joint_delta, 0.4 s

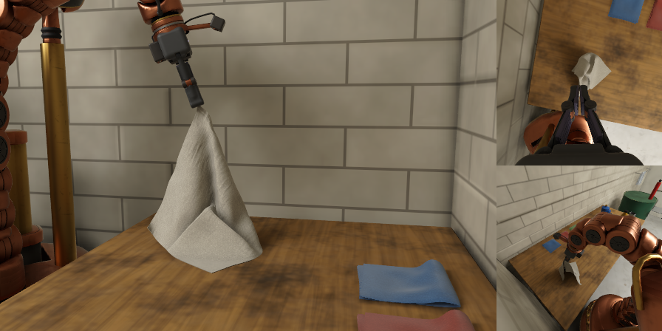R joints -51 1 -4 16 9 31 -7, 280 381 290, 20 27 -94, 87 -49 4, 2. Torso joints 445. Camera 1121 -24 297, -84 52 -15, 53 85 0

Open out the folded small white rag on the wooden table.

R538502508465488511529498
